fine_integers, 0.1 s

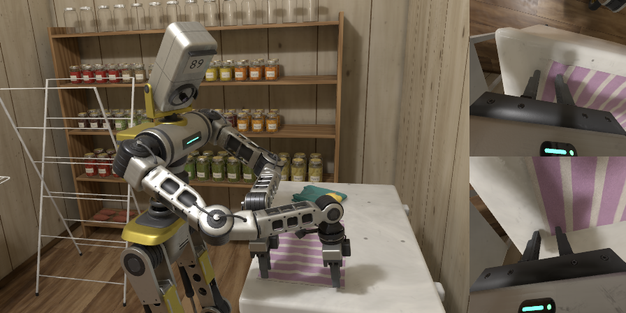R 583 -97 880, 12 6 -99, -15 99 4, 30. L 390 -124 881, 7 5 -100, -15 99 4, 30. Base. Camera 730 -1067 1535, -39 87 -30, 92 39 -4
58287,-9733,87962,-2263,30125,719,3003,39007,-12382,88076,-2305,30537,697,3030,0,0,0

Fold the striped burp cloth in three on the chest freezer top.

58118,-9956,86725,-2265,30108,705,3003,38825,-12509,86761,-2292,30540,688,3030,0,3,-2
